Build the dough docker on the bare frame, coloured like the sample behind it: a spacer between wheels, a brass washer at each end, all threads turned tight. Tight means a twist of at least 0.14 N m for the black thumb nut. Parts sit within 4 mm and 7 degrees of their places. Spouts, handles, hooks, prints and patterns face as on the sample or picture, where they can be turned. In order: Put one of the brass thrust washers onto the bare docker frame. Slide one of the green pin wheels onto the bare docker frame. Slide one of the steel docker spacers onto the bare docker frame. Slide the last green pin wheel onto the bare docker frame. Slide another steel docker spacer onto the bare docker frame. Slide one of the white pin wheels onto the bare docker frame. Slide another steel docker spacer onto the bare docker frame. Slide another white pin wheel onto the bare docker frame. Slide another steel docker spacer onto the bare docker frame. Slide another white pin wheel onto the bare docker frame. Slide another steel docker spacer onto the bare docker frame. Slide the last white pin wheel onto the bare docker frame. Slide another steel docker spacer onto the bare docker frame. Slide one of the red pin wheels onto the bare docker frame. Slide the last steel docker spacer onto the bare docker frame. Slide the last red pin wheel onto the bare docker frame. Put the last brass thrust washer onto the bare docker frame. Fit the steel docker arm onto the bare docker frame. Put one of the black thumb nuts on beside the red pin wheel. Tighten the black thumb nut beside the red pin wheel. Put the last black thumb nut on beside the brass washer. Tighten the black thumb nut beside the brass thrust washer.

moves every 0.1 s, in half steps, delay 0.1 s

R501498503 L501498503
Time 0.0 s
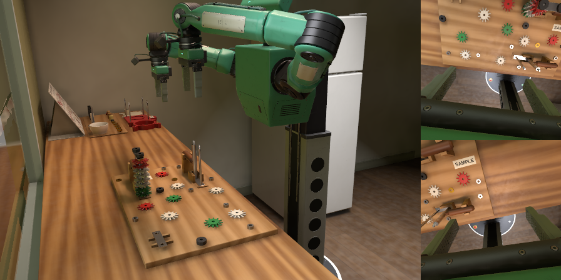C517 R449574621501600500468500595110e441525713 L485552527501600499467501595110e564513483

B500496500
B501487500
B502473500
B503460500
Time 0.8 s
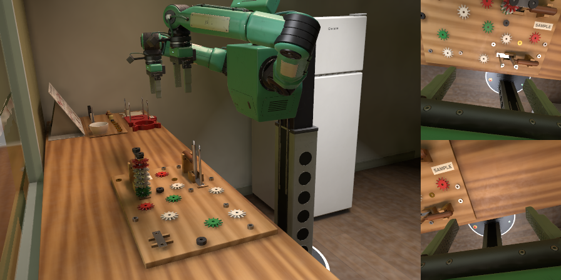C517 R438574648501600500468500595110e430525739 L474552554501600499467501594110e553513510

B504437501
B504441501
B503449500
B502460500
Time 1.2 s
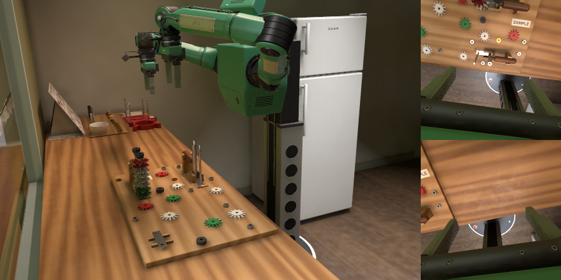C517 R428574670501600500468500595110e420525761 L465552577501600499467501594110e545513532

B502472500
B501486500
hold
hold
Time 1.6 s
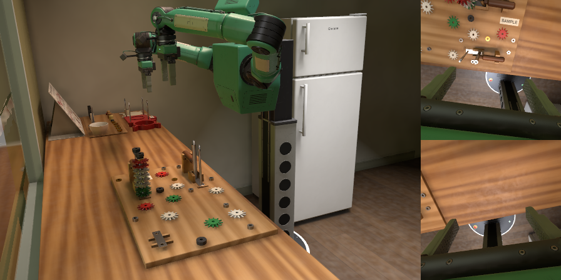C517 R425574677501600500468500595110e417525768 L462552584501600499467501594110e542513539

hold
hold
R499500508
hold
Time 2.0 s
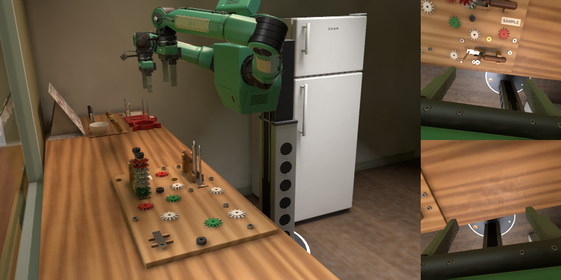C517 R426574676501600500468500595110e418525768 L462552583501600500467501594110e542513539

hold
hold
hold
hold
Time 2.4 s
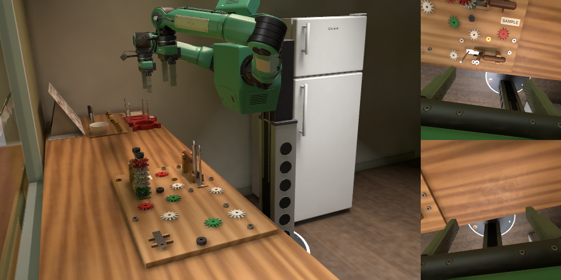C517 R426574676501600500468500595110e418525768 L462552583501600500467501594110e542513539

hold
L497500503499500502500
L489502500500502506500
L480504496497506512500
L471506493497508518500
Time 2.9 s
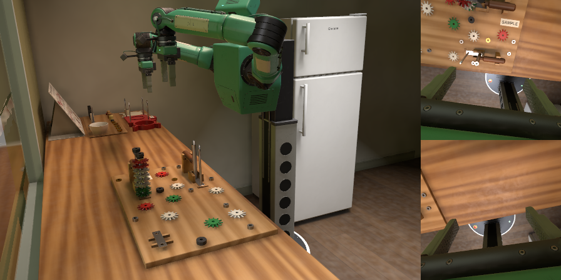C517 R426574676501600500468500595110e417525768 L461553583498600499468500595110e542514539

L459508490495512524500
L448508486493514529500
L437506484491518535500
L430500481488522541500
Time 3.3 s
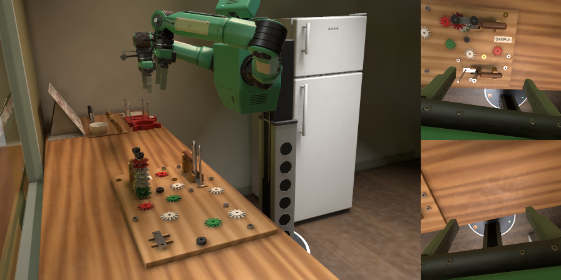C517 R426574676501600500468500595110e418525768 L451555580480598497477499597110e542517537

L424494479484526545500
L420486479478530550500
L419476481473534554500
L420464484467536558500
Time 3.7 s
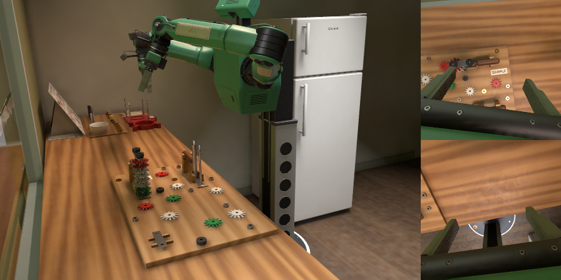C517 R426574676501600500468500595110e418525768 L434554575449586493496506600110e543523535

L423452487461540560500
L431442495454544562500
L444432506447546563500
L459428518441548563500
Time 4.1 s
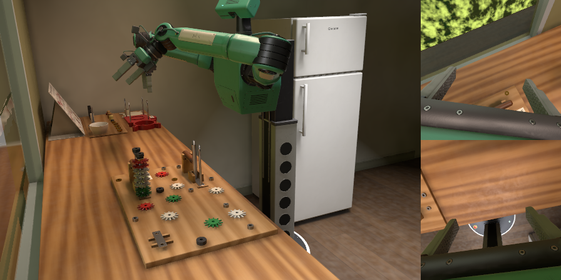C517 R426574676501600500468500595110e418525768 L419544573416554493516536592110e546529533

L474426533435550562500
L493428546428550564500
L513436561423550564500
L532450573418550562500
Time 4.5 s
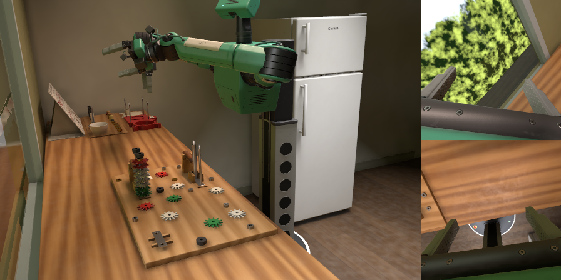C517 R426574676501600500468500595110e418525768 L414530580401512511516581556110e551536532

L549468584415550559500
L564492589411550557500
L578516593410550555500
L587542590410552553500
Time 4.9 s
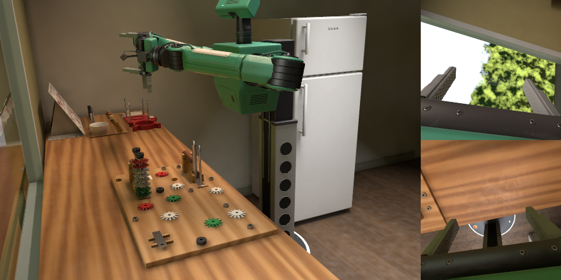C517 R426574676501600500468500595110e418525768 L424525596412489546486599497110e557543531

L593564581412552549500
L595586570412552545500
Re499502497 L598602556413552541500e525520501
L599616539417552536500e525520501
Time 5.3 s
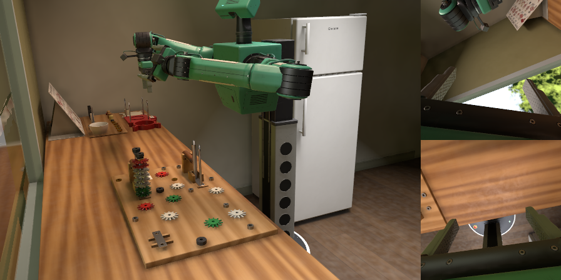C517 R426574676501600500468500595110e417525768 L443540612437502578445569453110e563548531

L596624518420550529500e523516502
L592624500424550524500e523510502
L586620484429548517500e519508501
L580612471435546513500e519506501
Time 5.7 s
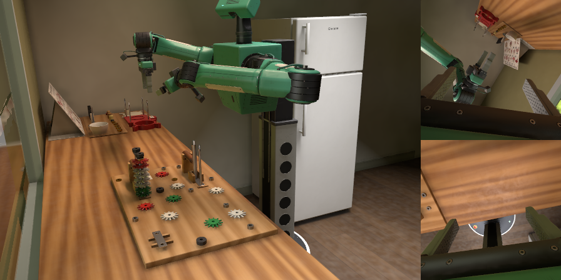C517 R426574676501600500468500595110e417525768 L463565614462538584416525451110e569550532

L575602461439544508500e516506502
L570590452445540504500e514504501
L563576449450536502500e512504503
L556562451456532498500e510502502
